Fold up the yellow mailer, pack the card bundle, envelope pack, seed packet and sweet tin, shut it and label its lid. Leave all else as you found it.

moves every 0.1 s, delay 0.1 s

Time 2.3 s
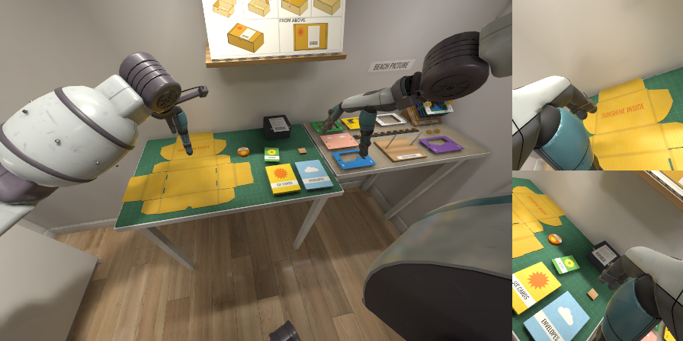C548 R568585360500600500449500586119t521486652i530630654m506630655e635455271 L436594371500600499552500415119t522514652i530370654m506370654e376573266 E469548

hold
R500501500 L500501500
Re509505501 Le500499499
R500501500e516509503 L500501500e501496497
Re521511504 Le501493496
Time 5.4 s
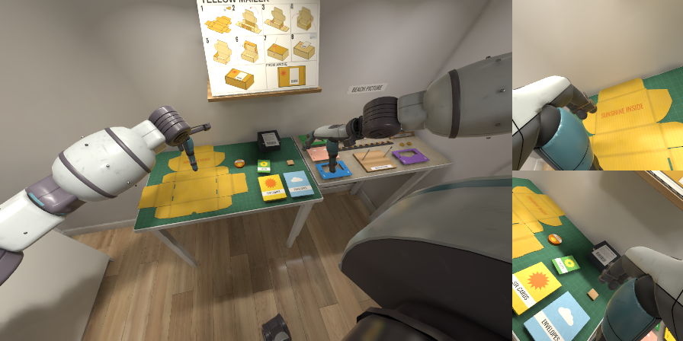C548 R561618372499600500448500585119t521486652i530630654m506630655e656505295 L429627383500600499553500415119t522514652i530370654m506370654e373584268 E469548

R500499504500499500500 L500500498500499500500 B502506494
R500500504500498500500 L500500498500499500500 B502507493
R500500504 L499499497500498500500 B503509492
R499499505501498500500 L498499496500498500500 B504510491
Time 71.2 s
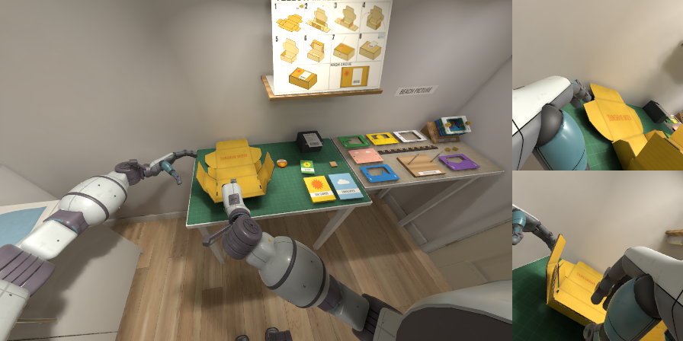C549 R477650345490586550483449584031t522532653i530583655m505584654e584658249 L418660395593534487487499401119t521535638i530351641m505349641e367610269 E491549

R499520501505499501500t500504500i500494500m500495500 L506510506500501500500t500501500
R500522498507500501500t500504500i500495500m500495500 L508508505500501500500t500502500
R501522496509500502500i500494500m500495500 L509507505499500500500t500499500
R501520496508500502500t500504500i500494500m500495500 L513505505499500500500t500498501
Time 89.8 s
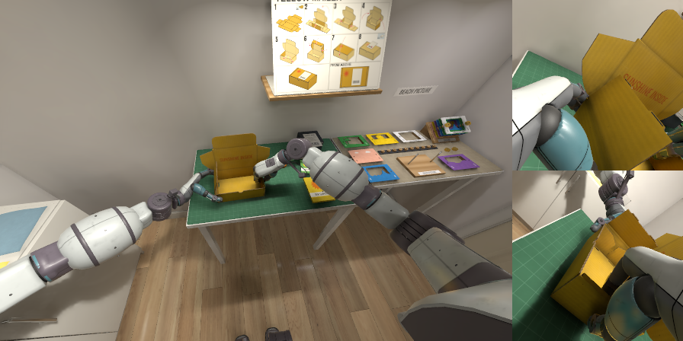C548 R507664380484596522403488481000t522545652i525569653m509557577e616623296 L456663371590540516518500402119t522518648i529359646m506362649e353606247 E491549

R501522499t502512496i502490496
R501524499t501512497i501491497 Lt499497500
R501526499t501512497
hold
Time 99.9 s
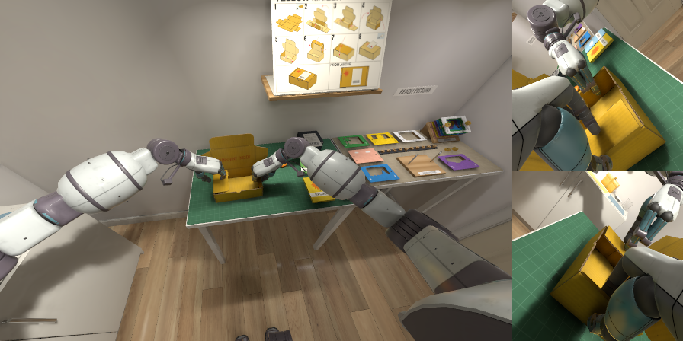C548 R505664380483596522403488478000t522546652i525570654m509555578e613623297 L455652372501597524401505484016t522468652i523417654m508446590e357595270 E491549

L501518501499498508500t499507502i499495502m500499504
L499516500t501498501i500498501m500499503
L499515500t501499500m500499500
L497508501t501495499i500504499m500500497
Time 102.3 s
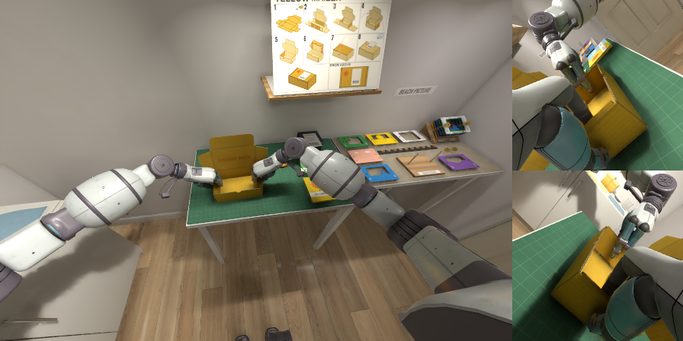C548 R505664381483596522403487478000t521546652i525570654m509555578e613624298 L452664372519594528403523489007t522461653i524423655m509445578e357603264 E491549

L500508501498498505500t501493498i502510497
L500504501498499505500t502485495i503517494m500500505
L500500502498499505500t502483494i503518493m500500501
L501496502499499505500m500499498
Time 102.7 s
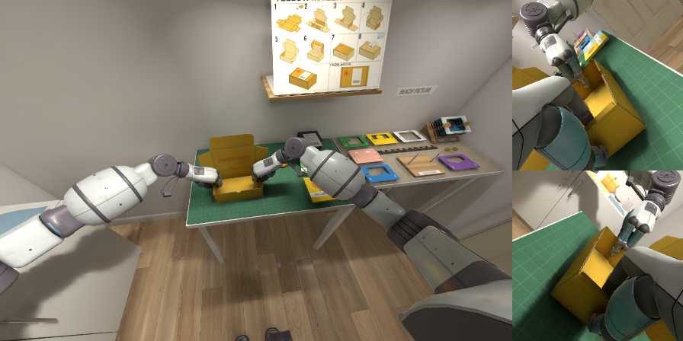C548 R505664380483596522403487478000t522546652i525570654m509555578e614623297 L451664371512596527402516486000t522456651i525430653m509445582e357600265 E491549

L501495502t501486496i502514495m500499498
Lt501485495m500499498
Lt501484495i502514495
Lt501483495m500500499
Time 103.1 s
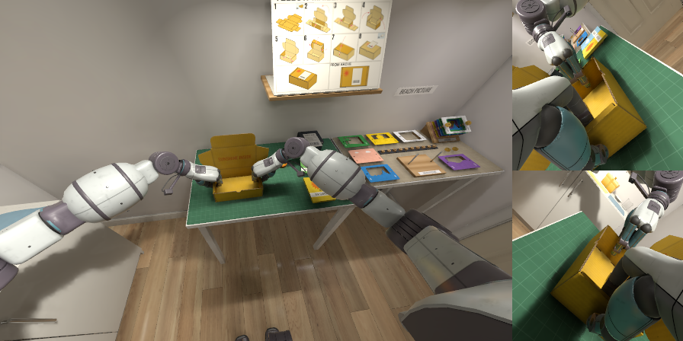C548 R505664380483596522403488478000t522546652i525570654m509555578e614623297 L452663372508596526402512486000t522455651i525431653m509444580e357599267 E491549

Li502515495
hold
L500501500t501483494i503516494m500500499
Lt501481494i503517494
hold
L500502500
L500506500
L500511501
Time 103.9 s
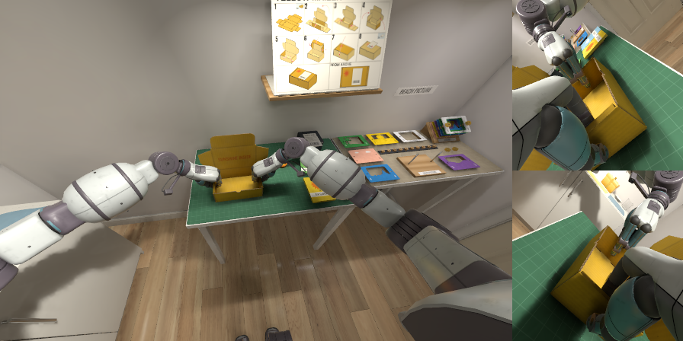C548 R505664380483596522403488478000t523546652i525570654m509555578e614623297 L452663371508596526402512486000t522455652i525432654m509444578e357599267 E491549

L500514501
L500516500
L501516500
L501515501
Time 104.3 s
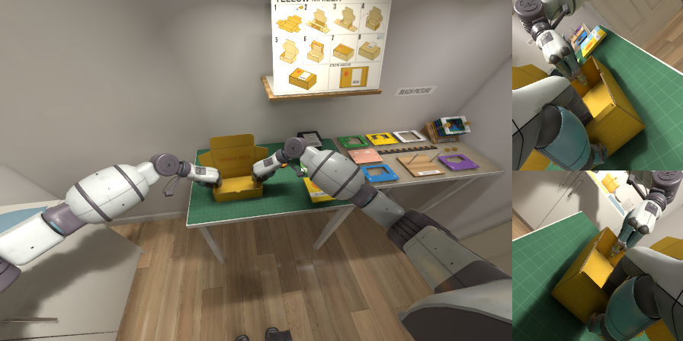C548 R505664381483596522403488478000t522546652i525570654m509555578e613624298 L451665372508596527402513485000t521455652i525432654m509444578e357600267 E491549

hold
hold
L501517501t503484495i503516494
L501519501t502486495i502514494
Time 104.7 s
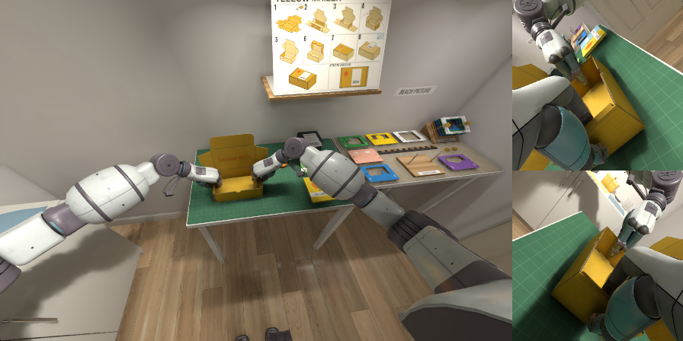C548 R505664381483596522403488478000t522546652i525570654m509555578e613624298 L451665372508596527402512485000t521455652i525432654m509444578e357600267 E491549

L501521501t502487496i502513495
L500522501t502487496i502512496
L499523501i502510496
L499525500t503487496
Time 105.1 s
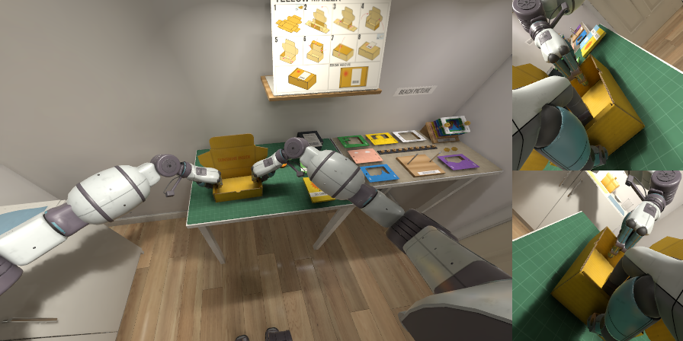C548 R505664381482596522403487478000t522546652i524570654m509555578e613624298 L452666372508596527402512485000t520457652i525433653m509443576e358601267 E491549

Lt502487496
L499523500498501500500i501509497
L499523500
hold
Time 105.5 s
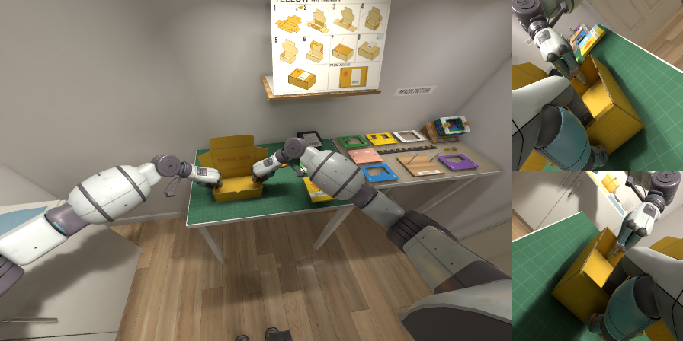C548 R505664381482596522403487478000t522546652i524570654m509555578e613624298 L452666373508596527402512486000t520458652i525433653m509443575e358601268 E491549

hold
L499525500
L499526500
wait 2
L498521500t501493499i501504499m500500502e502504499
L498516500t500499500i500500501m500500501e501501500
L499510500t500501500i500499500
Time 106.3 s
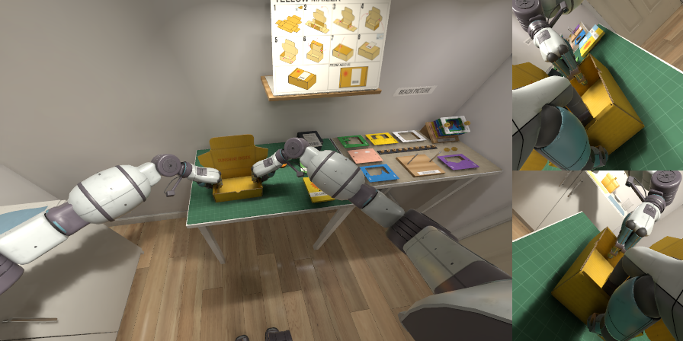C548 R505664381482596522403487478000t522546652i524570654m509555578e613624298 L452666373508596527402512486000t520458653i525433653m509443575e358600268 E491549

L499505500
L498503500t501500499i500499499
L498501500t501501500i500498500m500501502
Rt504513496 L499499500t501505500i499493500m500501503
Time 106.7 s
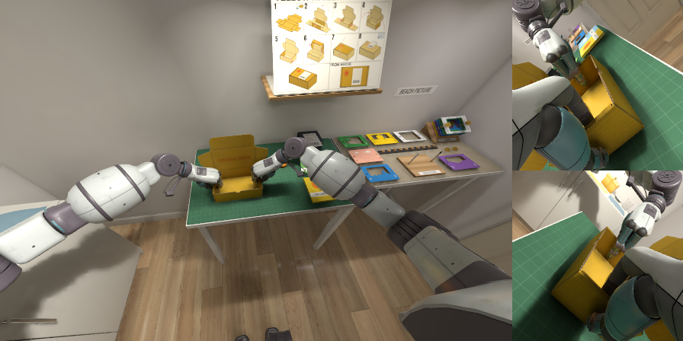C548 R505664380483596522403487478000t523546652i525570654m509555578e614623297 L452666371508596526402512486003t520460652i525431653m509443576e358600267 E491549

R500507500 L500494500t501508501i498486501m500502509
L500479497i498487501m500502511
L501464495500499500500t500503500m500501505
L502457494499497500500i499498500m500502505
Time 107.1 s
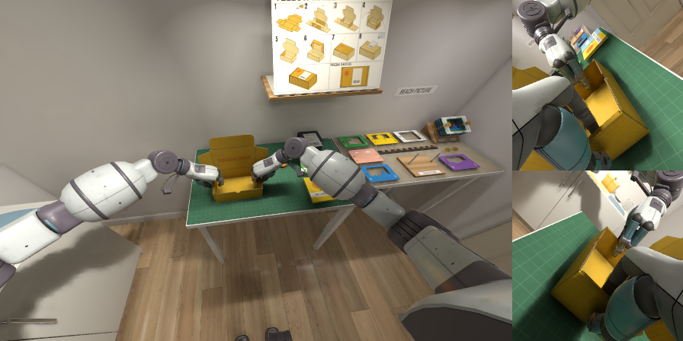C549 R505664380483596522403488478000t523546653i525570654m509555578e614623297 L452659370508596526402512486015t521467653i523418654m509446586e356598266 E491549

L503458496498494499500m500501504e490481500
L505464498497489499500
L506469501497484499500m499500503
L507472502497482499500m499499502
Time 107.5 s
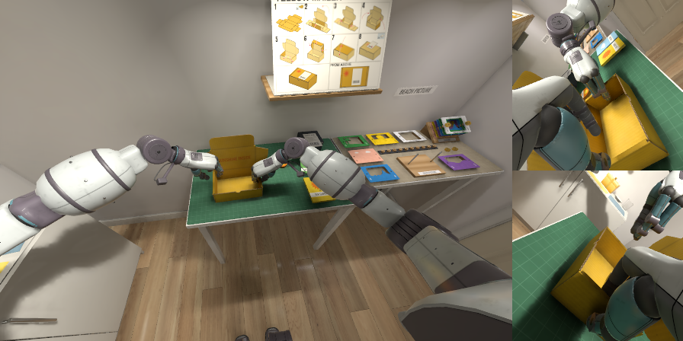C548 R505664380483596522403488478000t523546653i525570654m509555578e614623297 L453641369505597525404512474015t521467653i523417654m509447590e352590266 E491549

L507472503497482499500m500499502
L507472503497481499500m500499502
L507472504497481499500
L507472504497481498500
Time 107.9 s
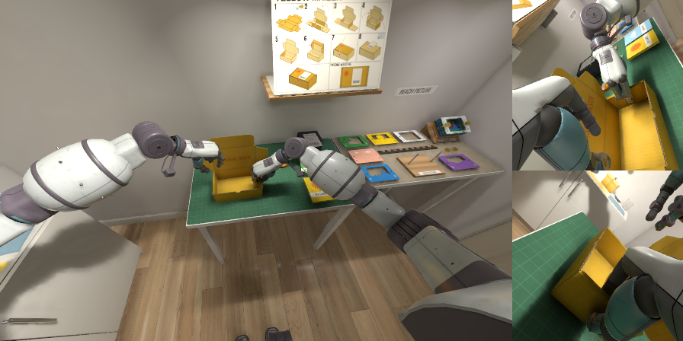C548 R505664380483596522403488478000t523546652i525570654m509555578e614623297 L456629370500598521415511448015t521467653i523417654m509446592e352587268 E491549

Rt503513496 L507473503497481498500
L507474504497481499500e506495515
L507475506497481499500
L507478509498482498500
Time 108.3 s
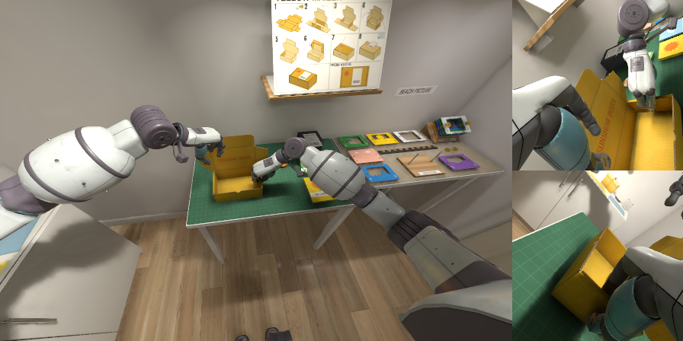C548 R505664380483596522403488478000t522546652i525570654m509555578e614623297 L459616371497599517433510426016t521467653i523417654m509446593e354585273 E491549

L507481511499482498500
L507485513499481498500
L507486515500481498500
L507488516500481497500
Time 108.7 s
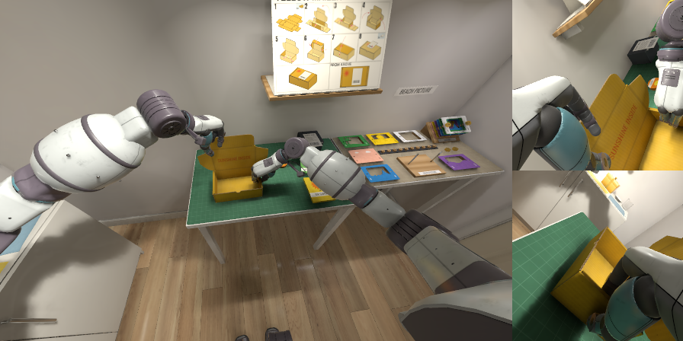C548 R505664380483596522403488478000t522546652i525570654m509555578e614623297 L462608375496599514457511411016t521467653i523417654m509446593e359586281 E491549

L507490517500481497500
L507490517501481497500
L507490517501482498500e520500521
L507490517501482498500e521498522
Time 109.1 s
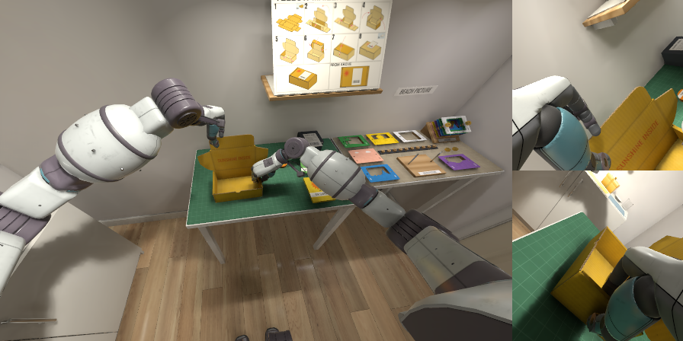C548 R505664380483596522403488478000t522546652i525570654m509555578e614623297 L465603382497599514484513402016t521467653i523417654m509446593e367588289 E491549

L506490518501481498500
L506493517500483497500
L505496517500485498500
L503504516500490499500
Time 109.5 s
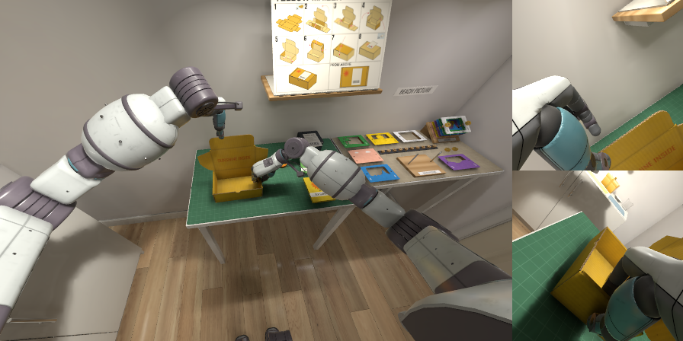C548 R505664380483596522403487478000t522546652i525570654m509555578e614623297 L467598389498599513510513401016t521467653i523417654m509446593e376588298 E491549

L501511514500495500500
L499510508501498500500
hold
hold
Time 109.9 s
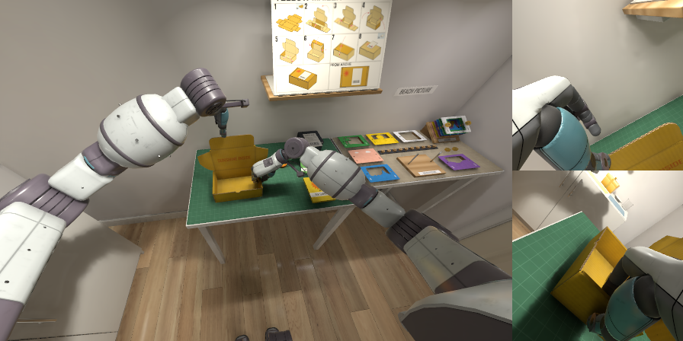C549 R505664380483596522403487478000t522546652i525570654m509555578e614623297 L468601393498599514517514403016t521467653i523417654m509446593e381589301 E491549

hold
L500511500t500499500
L500521499499501500500t500496500i500503500e497507494
L500527497e496509492
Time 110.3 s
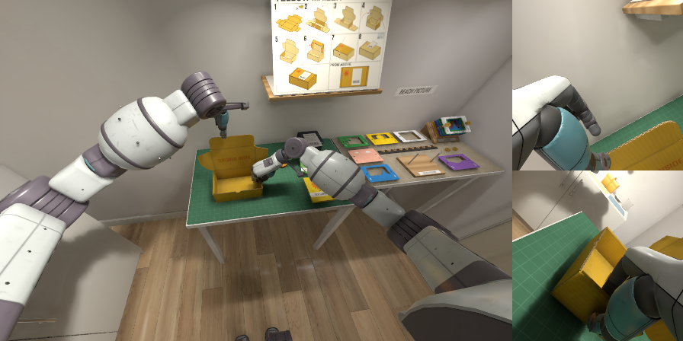C548 R505664380483596522403487478000t522546652i525570654m509555578e614623297 L468604393498599514517514402015t521467653i523417654m509446593e380590301 E491549

L500523497500501500500t500496500i500503500
L500515498t500497500i500504500
Lt500497500
L500501502t500497500i500504500
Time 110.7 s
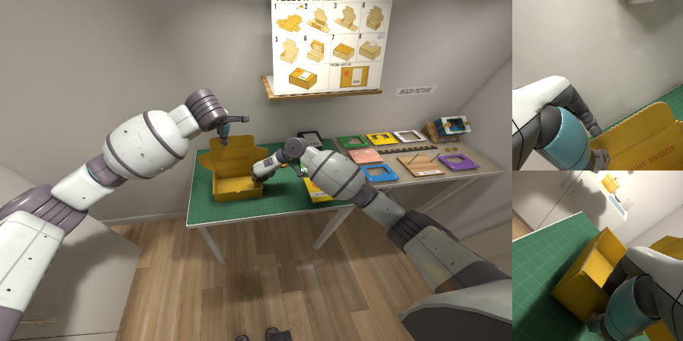C548 R505664380483596522403487478000t522546652i524570654m509555578e614623297 L468611391498599514516514402008t521462653i523421655m509446593e379593298 E491549

Lt500497500i500504500
Lt500497500i500504500
Lt500497500i501504500
L500501501t500497500i501504500
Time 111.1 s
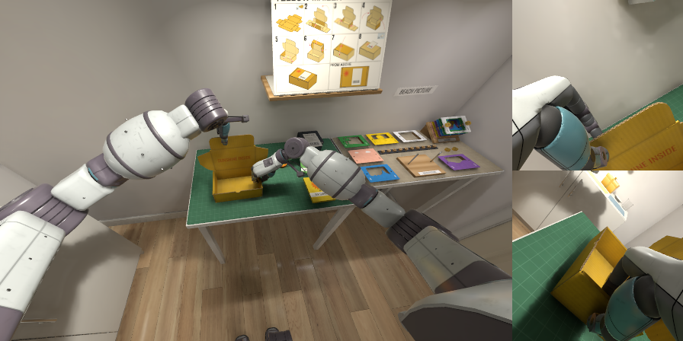C548 R505664380483596522403487478000t522546652i524570654m509555578e614623297 L468611392498599514516514402002t521458653i524426655m508446593e379594298 E491549

L500502499501500500500t500497500i501504500
L502504491508500501500t500497500i500504500
L503506484515500502500t500497500i500504500
L502506489518500503500t500497500i500504500
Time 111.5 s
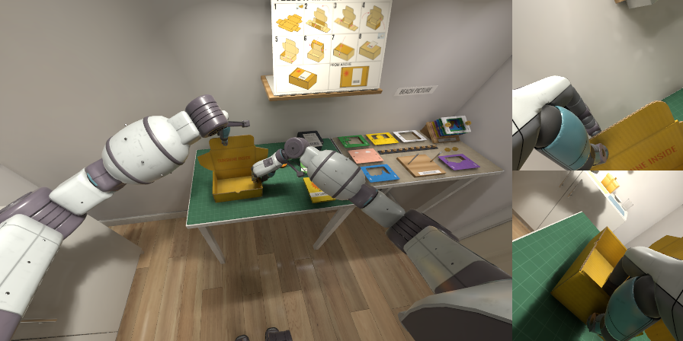C549 R505664380482596522403487478000t522546652i524570654m509555578e614623297 L468612389496597524515525404000t522454653i524431655m508446593e377597294 E491549

L499506500519500503500t499497500i500502500e492511485
L499507507519500503500t500501500e494511486
L499508508518500503500t501493498i502509497m500500498e496513486
L498510509516500502500t502484495i503519493m500501496e498513488
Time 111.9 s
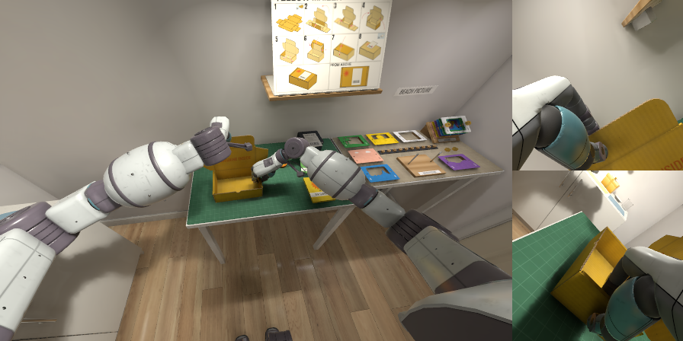C548 R505664380483596522403487478000t522546652i524570654m509555578e614623297 L468614391492587549514550414000t521454653i525431655m508446592e375601288 E491549

L498511511514500502500t503478492i505524490e500512490
L498513513512500502500m500500496
L498515514512500502500t503479492m500500496
L498522513515500503500m500500496
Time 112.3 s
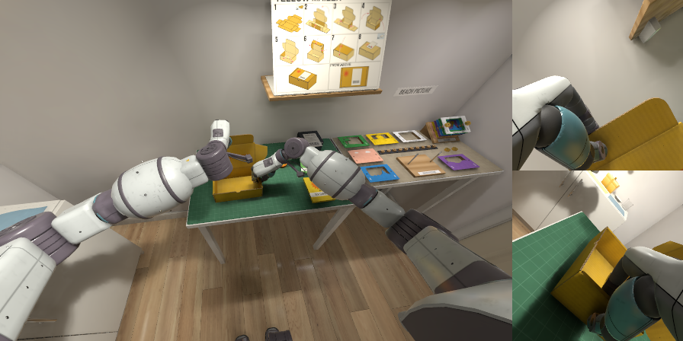C548 R505664381483596522403487478000t522546652i524570654m509555578e613624297 L467615395490577563513563424000t521452652i525433655m508446588e374605286 E491549

L498528510518500503500m500500496
L499532506517500503500e506523484
L500532502515500503500t502483493m500500496e506519487
L500526501512500502500
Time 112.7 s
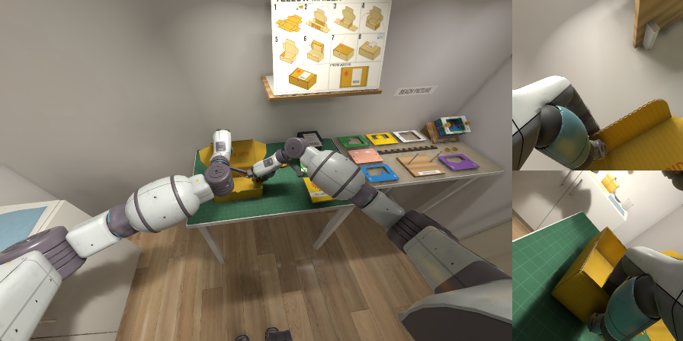C548 R505664380483596522403487478000t522546652i524570654m509555578e614624297 L467623399487560579510580441000t522450652i525433655m509446583e377613280 E491549

L500521499509500502500t503482493m500499497
L500513500505500501500
Rt502513496
Lm500499499
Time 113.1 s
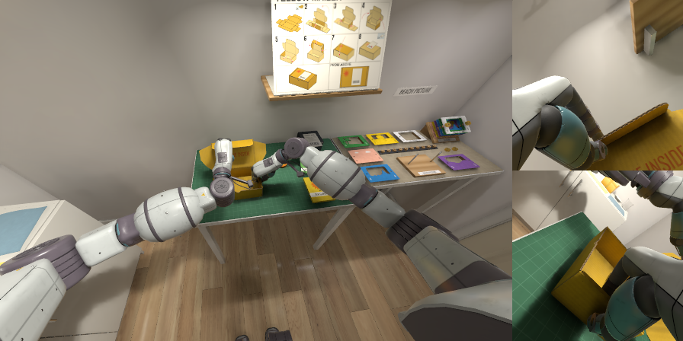C548 R505664380483596522403487478000t522546652i524570654m509555578e614623297 L466628399486549586509587451000t522452653i525433655m509445580e378618277 E491549

L500505501499500501500
hold
hold
L501496499493500499500
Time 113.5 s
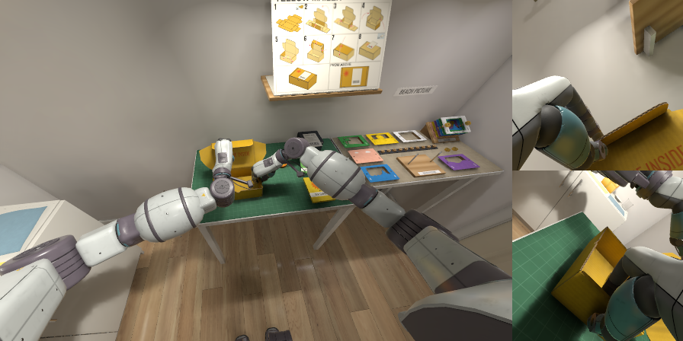C548 R505664380483596522403487478000t522546652i524570654m509555578e614623297 L466628399486549586508587452000t522452653i525433655m509445579e379618277 E491549

L501486496487500498500t502485494i503516493
L501481494485500498500t501495498i501505498e491483508
Rt502510497i502490497 L501481492484500498500t500501500i500499500e492482510
R499505499499502500500t501503499i501497499 L501482492485500498500i500499500e494484511
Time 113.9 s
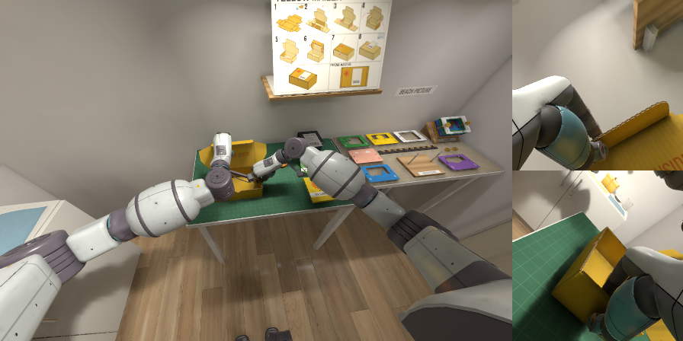C548 R505664380483596522403487478000t522546652i524570654m509555578e614624297 L467622396488562577510578439000t522453653i525433654m509445579e376614278 E491549

R498504498499503500500t500499500i500501500 L501486493486500498500t500501500i500499500e496486510
R498503498500502499500 L501491496490500499500i500499500
R499501499 L500495498495500499500t500503500i499497500
R500501499500501500500t500499500i499501500 L500499499t500507500i499492500m500500502
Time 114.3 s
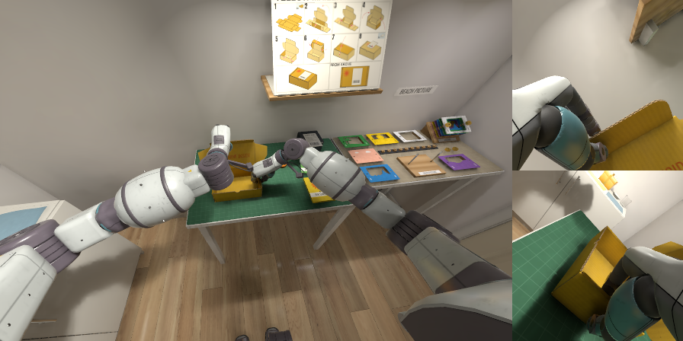C549 R504664379484596522403488481000t522544653i525572654m509556578e614624296 L468617392489575566512567426000t522454653i525432654m509445579e375608282 E491549

R500499500t500497500i499503500 L500499499498500500500t500510500i498489500m500503505
R500497500t501491500i499508500m500498503 L501498498t500511500i499488500m500501508
R501492499t500489500i498511500m500499505 L501495497498500500500m500500505
R501478496t500492501i499508501m500499510 L500489490498500499500i499496500m500500503
